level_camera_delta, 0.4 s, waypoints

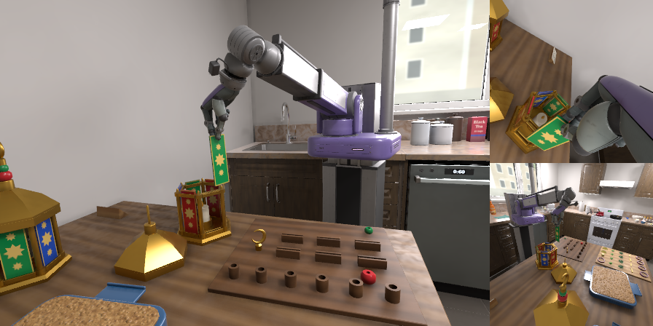R -79 52 689, 0 100 0, -72 1 69, 0, tips 15 41 121, 23 54 121, 6 54 122, -8 29 65, -17 31 56. Base. Camera 1200, -1 19 98, 100 6 0

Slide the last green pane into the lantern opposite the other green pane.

R468500516501523500500t509544464i494473485m497475483r500500498l500500501 B500500500
